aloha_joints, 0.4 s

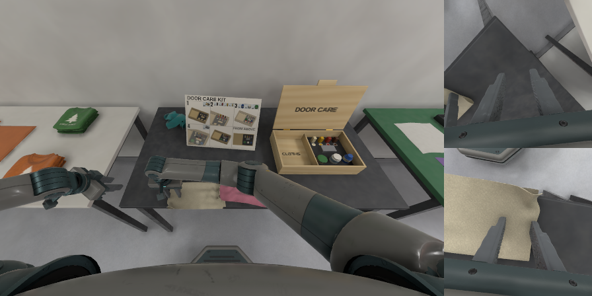R joints 48 -15 -86 73 47 -91 85, 425 237 19, 0 0 -100, -2 100 0, 42. L joints 29 89 -66 132 37 -50 28, 425 463 141, 42 0 -91, 53 82 24, 42. Torso joints 853. Base. Head 0 52. Camera 129 5 771, 61 0 -79, 0 -100 0
[0.503, 1.549, -1.159, 2.303, 0.649, -0.869, 0.489, 0.33, 0.836, -0.254, -1.509, 1.272, 0.815, -1.581, 1.478, 0.33, 0.853, 0.000, 0.000, 0.000, 0.000, 0.906]

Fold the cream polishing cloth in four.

[0.503, 1.549, -1.159, 2.303, 0.649, -0.869, 0.489, 0.33, 0.831, -0.255, -1.512, 1.261, 0.810, -1.571, 1.473, 0.33, 0.853, 0.000, 0.000, 0.000, 0.000, 0.906]
